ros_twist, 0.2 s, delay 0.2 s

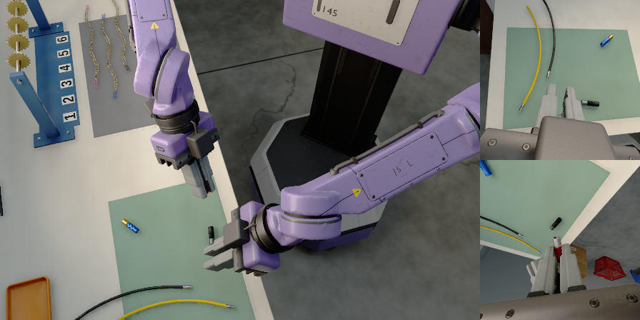R 597 -87 913, 24 40 -88, -96 20 -17, 9. L 684 -13 879, 34 -55 -76, -84 -54 1, 13. Camera 884 144 1571, -47 -26 -84, -49 87 0

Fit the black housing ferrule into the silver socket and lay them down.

right_twist: {linear: {x: -0.030, y: 0.005, z: 0.047}, angular: {x: 0.15, y: -0.36, z: 0.29}}
right_gripper: {position: 0.000}
left_twist: {linear: {x: 0.056, y: -0.033, z: -0.048}, angular: {x: -0.04, y: -0.16, z: -0.09}}
left_gripper: {position: 0.013}
